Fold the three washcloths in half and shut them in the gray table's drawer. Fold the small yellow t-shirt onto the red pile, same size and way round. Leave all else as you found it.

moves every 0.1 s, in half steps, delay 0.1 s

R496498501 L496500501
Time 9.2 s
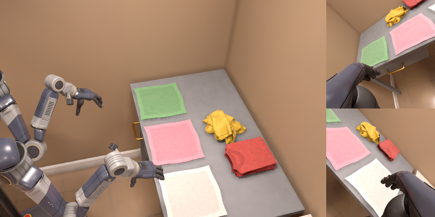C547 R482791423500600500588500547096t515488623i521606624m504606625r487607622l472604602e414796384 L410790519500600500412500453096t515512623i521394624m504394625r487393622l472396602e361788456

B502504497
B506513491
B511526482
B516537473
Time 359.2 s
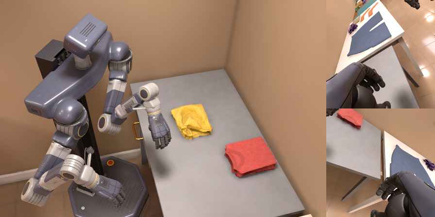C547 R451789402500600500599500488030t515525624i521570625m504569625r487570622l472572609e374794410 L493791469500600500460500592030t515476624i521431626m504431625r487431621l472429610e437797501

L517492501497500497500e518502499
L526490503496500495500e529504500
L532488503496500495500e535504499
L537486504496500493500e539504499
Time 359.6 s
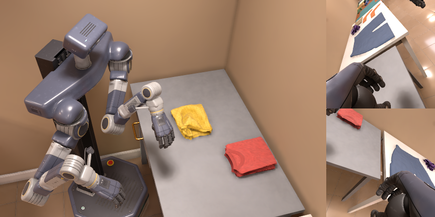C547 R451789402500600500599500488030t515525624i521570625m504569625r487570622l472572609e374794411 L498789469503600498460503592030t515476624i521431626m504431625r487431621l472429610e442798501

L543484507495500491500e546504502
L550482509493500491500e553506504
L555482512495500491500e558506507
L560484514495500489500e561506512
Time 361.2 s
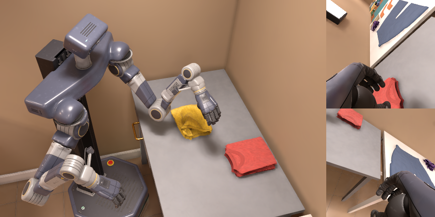C547 R451789402500600500599500488030t515525624i521570625m504569625r487570622l472572609e374794411 L554784500526597497464513592030t515476624i521431626m504431625r487431621l472429610e498803535

L543522586503500503500e532508585
L537524587502498506500e524506587
L531524589502496506500e516506587
L525526589500496508500e509506583
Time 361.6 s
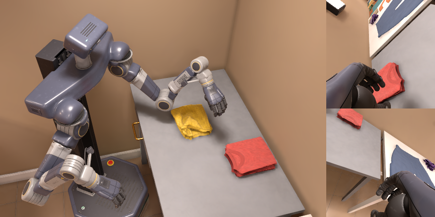C547 R451789402500600500599500488030t515525624i521570625m504569625r487570622l472572609e374795411 L563790521522598499462509592030t515476624i521431626m504431625r487431621l472429610e503804554

L518528586498496509500e502504581
L511526584498496509500e496504576
L506526581498496509500e493504571
L503526576496496509500e489502565
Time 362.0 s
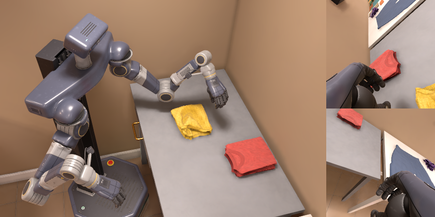C547 R451789402500600500599500488030t515525624i521570625m504569625r487570622l472572609e374795411 L565796537515599499459507591030t515476624i521431626m504431625r487431621l472429610e503806570

L499522571496496509500e486502560
L496520566496496509500e485502552
L493518558496496507500e484502546
L493516550496496507500e482502540
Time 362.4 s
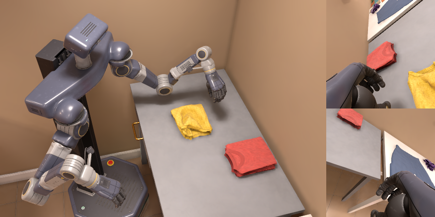C547 R451789402500600500599500488030t515525624i521570625m504569625r487570622l472572609e374795411 L564801552508600496455508589030t515476624i521431626m504431625r487431621l472429610e499806582

L492514544496496507500e484500533
L492512538495496505500e487502527
L494508529497498503500e489502522
L495506520497498503500e492500515
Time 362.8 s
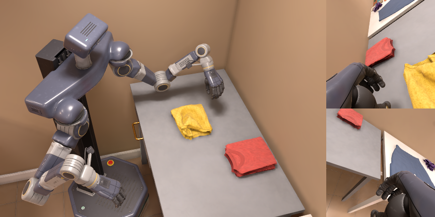C547 R451789402500600500599500488030t515525624i521570625m504569625r487570622l472572609e374795411 L563804559505600493453508588030t515476624i521431626m504431625r487431621l472429610e496807589

L495502512e496498509
hold
hold
hold
hold
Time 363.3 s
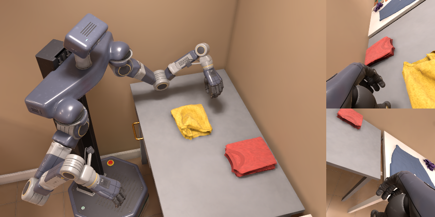C547 R451789402500600500599500488030t515525624i521570625m504569625r487570622l472572609e374795411 L562804560504600492453509588030t515476624i521431626m504431625r487431621l472429610e495807590

hold
hold
L498500501
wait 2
R526506532
R553512564
R565512575
R563512576e552488471
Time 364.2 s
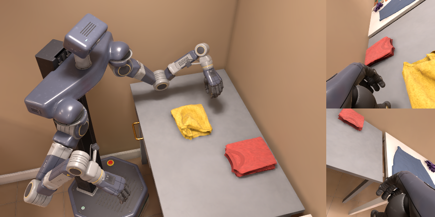C547 R459791411500600500599500488030t515525624i521570625m504569625r487570622l472572609e381794407 L562804560504600492453509588030t515476624i521431626m504431625r487431621l472429610e495807590

R561514576e558484469
R560512575
R562512574
R562514574
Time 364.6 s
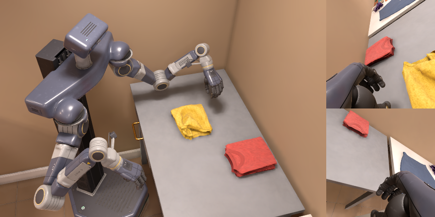C547 R473794427499600500599500488030t515525624i521570625m504569625r487570622l472572609e396791400 L562804560504600492453509588030t515476624i521431626m504431625r487431621l472429610e495807590

R562514574
R562512574e599480489
R560512575e601480499
R560512575e602484509
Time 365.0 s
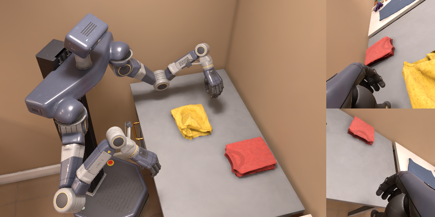C547 R489798446500600500599500488030t515525624i521570625m504569625r487570622l472572609e419786398 L563804560504600492453509588030t515476624i521431626m504431625r487431621l472429610e495807590

R562512574e600486518
R562512572e597486527
R560514573e590486533
R558516573501498498500e582488541
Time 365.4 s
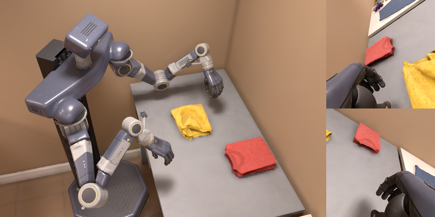C547 R501800460499600499599501488030t515525624i521570625m504569625r487570622l472572609e440783404 L563804560504600492453509588030t515476624i521431626m504431625r487431621l472429610e495807590

R555516572499496498500
R554518568498492499500
R552520567498492499500
R550522567498492499500e555492547
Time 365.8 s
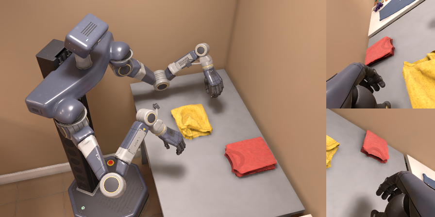C547 R514804475499600498600500492030t515525624i521570625m504569625r487570622l472572609e456781414 L563804560504600492453509588030t515476624i521431626m504431625r487431621l472429610e495807590

R552522567498492499500
R552520567498492499500
R550520567498490499500
R550520567498490499500e541492557
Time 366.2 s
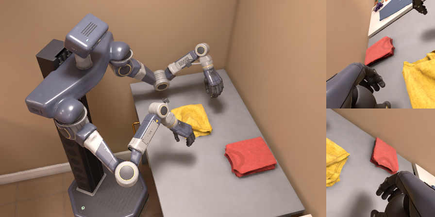C547 R526809490500600496600500498030t515525624i521570625m504569625r487570622l472572609e467780426 L563804560504600492453509588030t515476624i521431626m504431625r487431621l472429610e495807590

R550522567498492499500e537490558
R549522565499492498500e534492561
R548524561499492498500e527496559
R545528558498492499500e524498562
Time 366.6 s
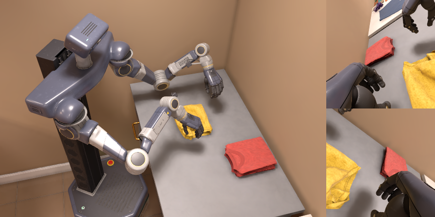C547 R538815505500600494600500505030t515525624i521570625m504569625r487570622l472572609e475778440 L563804560504600492453509588030t515476624i521431626m504431625r487431621l472429610e495807590

R537534550498494499500e518502557
R531540543e512506551
R525546537499498498500
R521544530498498499500
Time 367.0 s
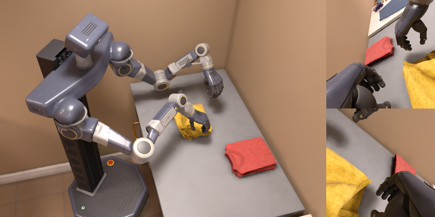C547 R546823516500600492600500509030t515525624i521570625m504569625r487570622l472572609e478779452 L563804560504600492453509588030t515476624i521431626m504431625r487431621l472429610e495807590

R511528518
hold
hold
hold
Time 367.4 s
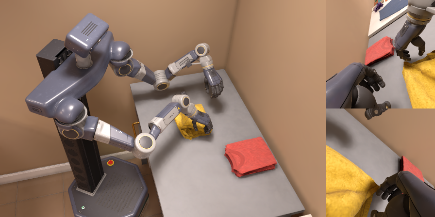C547 R549828520501600491600500509030t515525624i521570625m504569625r487570622l472572609e478780455 L563804560504600492453509588030t515476624i521431626m504431625r487431621l472429610e495807590

hold
hold
R498498499
R495498497
hold
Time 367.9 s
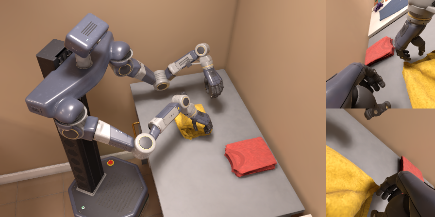C547 R549828519501600491600500509030t515525624i521570625m504569625r487570622l472572609e478780455 L563804560504600492453509588030t515476624i521431626m504431625r487431621l472429610e495807590

R497498497
hold
hold
R497524503
R493548506
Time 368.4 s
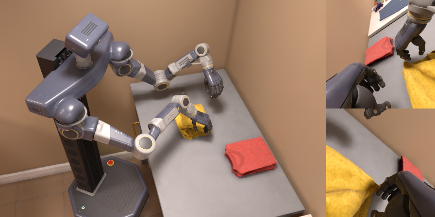C547 R549830519501600491600500509030t515525624i521570625m504569625r487570622l472572609e478781455 L563804560504600492453509588030t515476624i521431626m504431625r487431621l472429610e495807590

R493544504
R496526501
R498516501
R496514501
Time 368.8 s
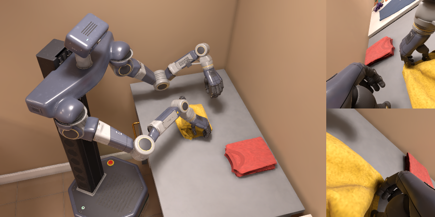C547 R548837520501600491600500509030t515525624i521570625m504569625r487570622l472572609e476784456 L563804560504600492453509588030t515476624i521431626m504431625r487431621l472429610e495807590

hold
R498502499
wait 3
R498502499i499500500
R498504499
hold
Rt501500500
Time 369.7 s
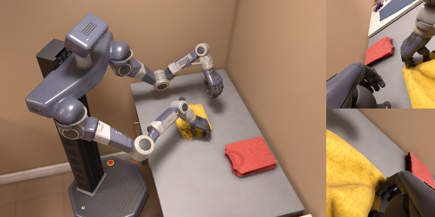C547 R548839520501600491600500509030t515524624i521569625m504569625r487570622l472572609e476785457 L562804560504600492453509588030t515476624i521431626m504431625r487431621l472429610e495807590

hold
hold
Ri501500500
hold
Rt502500500
R498502499
L498498499
Ri500500501
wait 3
R492502488t500501500i500501500e498498486
R487502477e497498476
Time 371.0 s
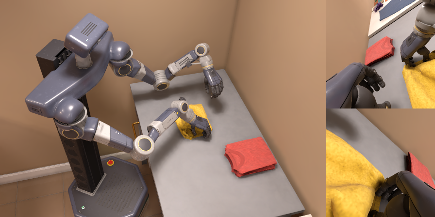C547 R548838520501600491600500510030t516524624i521569626m504569625r487570622l472572609e476785456 L562804560504600492453509588030t515476624i521431626m504431625r487431621l472429610e495807590

R486502471t499500500
R486502471
R486502471
R486502473
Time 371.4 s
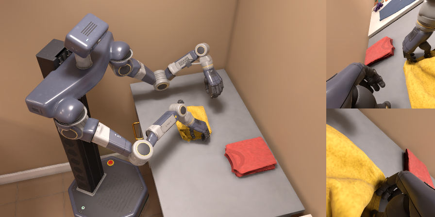C547 R545838514501600491600500509030t516525624i521570626m504569625r487570622l472572609e474786449 L562804560504600492453509588030t515476624i521431626m504431625r487431621l472429610e495807590

R488502472t499500500
R488502470i499500499
R488502470
R488502470
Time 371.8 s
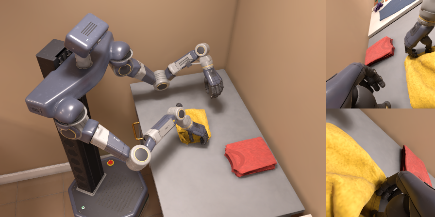C547 R543839508501600491600500509030t515525624i520569625m504569625r487570622l472572609e472787444 L563804560504600492453509588030t515476624i521431626m504431625r487431621l472429610e495807590

R489502470t499499500
R491502467
R491502467i501500501e489500474
R491502467t498498500e489498474
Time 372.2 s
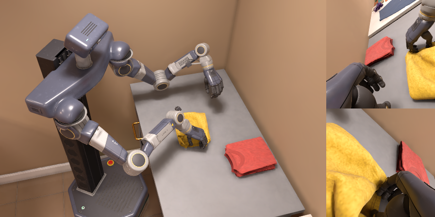C547 R542839502501600491600500509030t515525624i520570625m504569625r487570622l472572609e470788438 L562804560504600492453509588030t515476624i521431626m504431625r487431621l472429610e495807590

R493502467
R493502467i500499500
R493502467t501500500
R493502469
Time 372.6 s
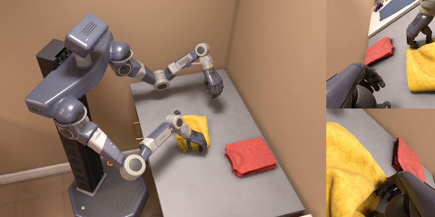C547 R541839495501600491600500509031t514523624i521569626m504569625r487570622l472572609e467789433 L562804560504600492453509588030t515476624i521431626m504431625r487431621l472429610e495807590

R495502481t501501500
R495502491
hold
hold
hold
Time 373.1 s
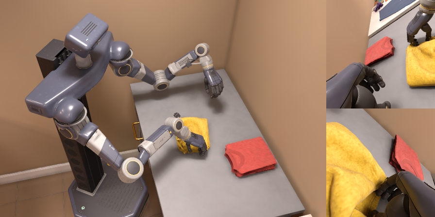C547 R540839493501600491600500509030t515524624i521569625m504569625r487570622l472572609e465789432 L562804560504600492453509588030t515476624i521431626m504431625r487431621l472429610e495807590

hold
Ri499500500
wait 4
Rt500500501
hold
R499502490500498500500i500501500
R504502478500496500500
R506502471500494500500t499500500i501500500
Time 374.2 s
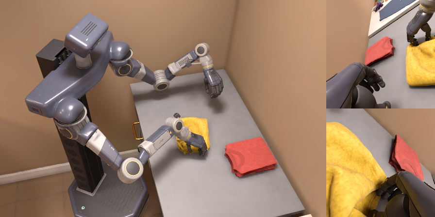C547 R541838491501600492599500511030t516525625i520570625m504569625r487570622l472572609e465789430 L562804560504600492453509588030t515476624i521431626m504431625r487431621l472429610e495807590

R508502469500494500500
R508502471500494500500
R508502469500494500500
R506502471499494498500t499499499e493492481
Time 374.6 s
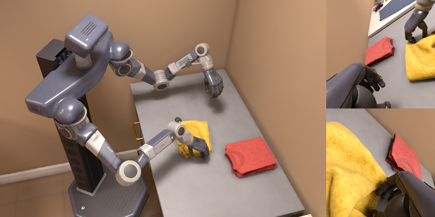C547 R543838486501600492599500516030t516525625i521569625m504569625r487570622l472572609e463788427 L562804560504600492453509588030t515476624i521431626m504431625r487431621l472429610e495807590

R506502469499494498500t498499499e493492483
R506502471500494500500
R508502469500494500500
R508502469500494500500
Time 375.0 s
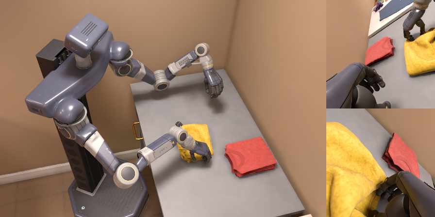C547 R545839480502600492598500520030t514524624i521569625m504569625r487570622l472572609e461787424 L562804560504600492453509588030t515476624i521431626m504431625r487431621l472429610e495807590

R508502469500494500500
R506502471500494500500i499501500
R506502469500494500500
R508502469498494501500t501500500i499502500
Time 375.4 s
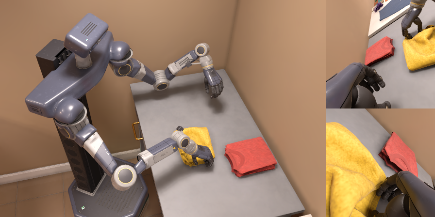C547 R547839474502600492597500525030t514524624i521569625m504569625r487570622l472572609e459787421 L562804560504600492453509588030t515476624i521431626m504431625r487431621l472429610e495807590

R508500469498494501500
R506500469500494500500
R506502471500494500500
R505500480t500501500m500499500r500496500l500496500
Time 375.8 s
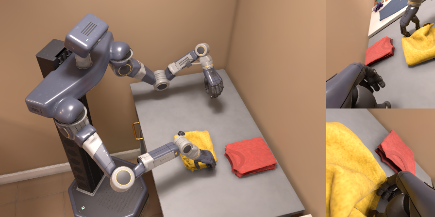C547 R549839468503600492596500529031t515524624i520570625m504569625r487570622l472572609e458786419 L563804560504600492453509588030t515476624i521431626m504431625r487431621l472429610e495807590

R501500489t500506499i500498499m500498499r500495500l500495500
Rt500510498i500495499m500497499
hold
Rt500505499r500499500l500499500
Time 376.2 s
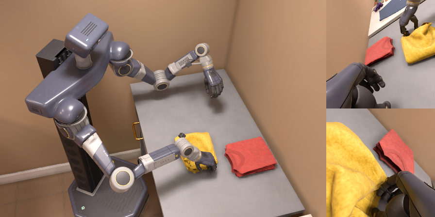C547 R549839467502600492595500530020t516532623i520566624m504567624r487565622l472567609e458786419 L563804560504600492453509588030t515476624i521431626m504431625r487431621l472429610e495807590

Rt500500501r500498500l500498500
Rt500497501i500501501
Rm500499501l500498500
Rt500497501r500499500l500498500
Rr500499500
Rr500498500
Ri501500500m500499500l500499500
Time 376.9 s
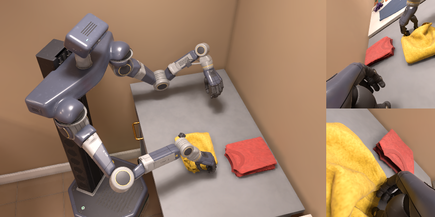C547 R549839467503600492595500530021t515530624i521566625m504565625r487561622l472563609e458786419 L562804560504600492453509588030t515476624i521431626m504431625r487431621l472429610e495807590

hold
R497486497t500499500r500499500
R498468492e504480491
R496454493t500497501i500502501m500503500r500505500l500505500 L495498497
R493452496t500496501m500504500r500509500l500508500 Lt500502500i500498500m500498500r500498500l500497500
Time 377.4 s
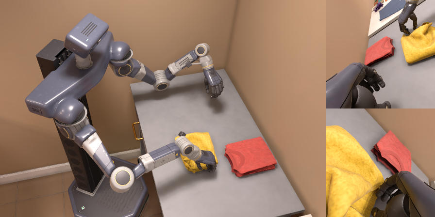C547 R549833466502600492595500530022t515529624i521566625m504565625r487561622l472564609e458783417 L562804560504600492453509588030t515476624i521431626m504431625r487431621l472429610e495807590

R482452501503506497500t500493500i500506500m500507500r500512500l500510500 L494498493500504500500t500503500i500497500m500497500r500497500
R472454506505516496500t500498500i500501500m500501500r500504500l501504500 L491498490498508499500t500502500i500498500m500498500
R464454512505520496500t500493500i500507500m500507500r500507500l501508500 L490498488497510497500t500505500i500495500m500495500r500495500l500496500
R459454516507522496500t500498500i500501500m500501500r500501500l500502500 L490498486498512499500t500502500i500498500m500498500r500498500l500498500
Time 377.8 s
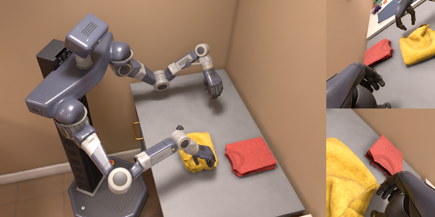C547 R544823467504600494598497521032t515523625i521570626m504570625r487571622l473573609e456781414 L561804558505599491457510590035t515478624i521428626m504428625r487427621l472425610e495807589

R457454516507522494500t500492500i500508500m500508500r500508500l500508500e490492488 L488498487498512499500t500506500i500494500m500494500r500494500l500494500
R457454516507522494500t500499500i500501500m500501500r500501500l500501500e495488491 L488498487498512499500t500502500i500498500m500498500r500498500l500498500
R458458520507520496500t500492500i500508500m500508500r500508500l500507500 L489500484496510499500t500507500i500493500m500493500r500493500l500493500
R456462523505520496500l500506500 L491500484496510499500
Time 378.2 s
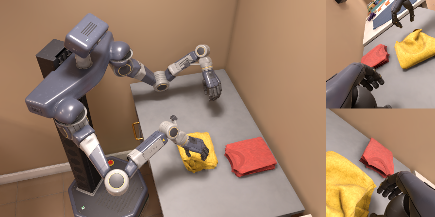C547 R535813472508600499600492504043t515518625i521576626m504576625r487576622l472578610e454780412 L559804555504599488465513593045t515483624i521423626m504423625r487422621l472420610e495808588

R457470531503522497500 L491502482498514499500m500496500
R459478539501522496500 L490502480495516497500e501496504
R459488545498522494500 L492502477495516497500e502496508
R460492549498522494500 L492504477496516499500e504494505
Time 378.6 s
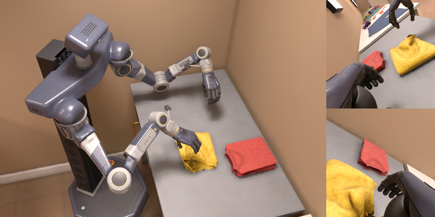C547 R526808479512599498598488487053t515513625i521581626m504581625r487581622l472584610e458780416 L558805551504599484476516596053t515487624i521419626m504419625r487418621l472416610e495807589

R460494551499524496500 L493504475496518499500
R460494549499524496500 L493504475496518499500
R458496549498522494500e540498555 L491504475496516499500
R460494549498520494500e539496558 L491504475496516499500
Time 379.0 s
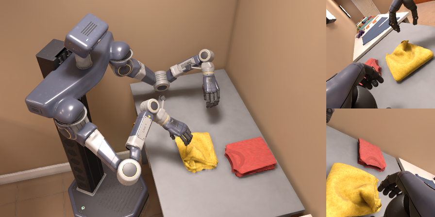C547 R518807490515599495594484470054t515513625i521581626m504581625r487582622l472584610e467780427 L557806545502598481489519597053t515487624i521419626m504419625r487418621l472416610e496807588

R472494533499514496500e526498542 L493502483496512499500
hold
L498498499500500500500
hold
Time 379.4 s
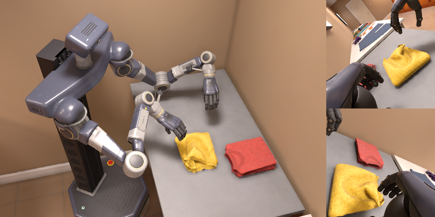C547 R515806495517598493592482464054t515513625i521581626m504581625r487582622l472584610e470780432 L556807543501598479494521598053t515487624i521419626m504419625r487418621l472416610e497807587

hold
hold
R502516516499510498500t500499500i500501500m500501500r500501500 L495514476500508500500t500501500
R507532533499520496500 L493530452498516501500i500499500m500499500r500499500l500499499
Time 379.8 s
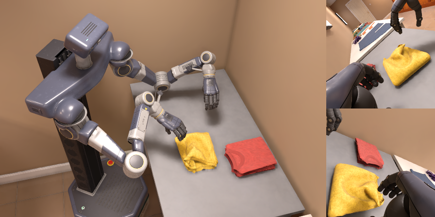C547 R515808496517598493590482461054t515513625i521581626m504581625r487582622l472584610e471780434 L556808542501598479496521598054t515487624i521419626m504419625r487418621l472416610e497807586

R511538539497522497500 L493538444498520501500t500501500
R510536537497524497500t500499500i500501500m500501500r500501500l500501500 L493536446498520499500t500502500
R508536537499524496500t500499500 L493534446498520499500t500501500i500499500m500499500r500499500l500499500
R510534537498522494500t500498500i500501500m500501500r500501500l500501500e511508561 L491534446498518499500t500501500m500499500l500499500
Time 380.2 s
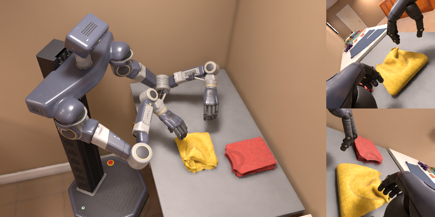C547 R518816504517598488582479446056t515512625i521582626m504582625r487583622l472585609e475784449 L555816530497597477511523597056t515489624i521418626m504418625r487417621l472415609e498808581

R509536533498522494500r500501500e508506558 L492536450498518501500t500501500
R508536527499520496500t500499500 L493538454498518501500
R507538519499512498500 L494538464498512499500
R507538510 L492536473
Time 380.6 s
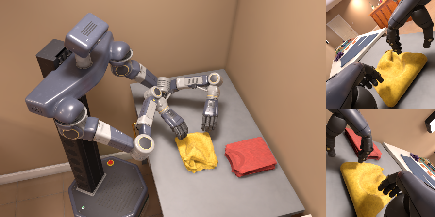C547 R521825510518597484573476436058t515510625i521583626m504583625r487584622l472586609e476786460 L554825520494597476523524594057t515490624i521417626m504417625r487417621l472414609e498809576

R503538503 L493536481
R500534500 L494534487
R499530498500500500500 L495530491
R499526498 L495526495
